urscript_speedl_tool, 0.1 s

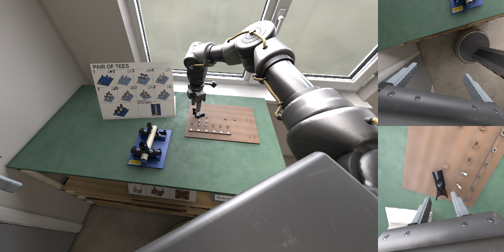R 37 559 595, 0 100 0, 41 0 -91, 48. L -420 322 135, 0 100 0, 82 0 -57, 110. Base. Camera 656, 0 77 63, 100 0 0

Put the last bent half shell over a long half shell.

speedl(in_tool([-0.002, 0.002, 0.017, 0.00, 0.00, 0.00]), a=5) # right
rq_move(144) # right
speedl(in_tool([0.000, 0.000, 0.000, 0.00, 0.00, 0.00]), a=5) # left
rq_move(0) # left
set_base([0.000, 0.000, 0.00])
